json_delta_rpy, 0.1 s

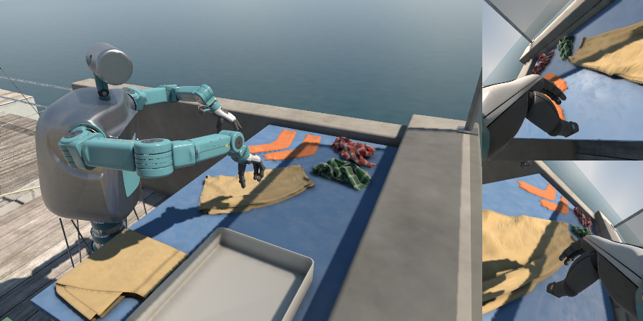R 602 -113 123, 0 0 -100, 71 71 0, 54, tips 15 13 125, 21 81 125, 4 81 126. L 518 288 131, 0 0 -100, -100 7 0, 54, tips 15 -12 125, 21 -81 126, 4 -81 125. Base. Camera 562 -1180 752, 1 89 -46, 100 -2 -3

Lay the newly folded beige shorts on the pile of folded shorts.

{"right": {"position": {"x": 1.1, "y": 1.1, "z": -2.5}, "rotation": {"roll": 0.0, "pitch": 0.2, "yaw": -2.6}}, "left": {"position": {"x": 3.9, "y": -15.2, "z": -2.7}, "grip": 0.57}}
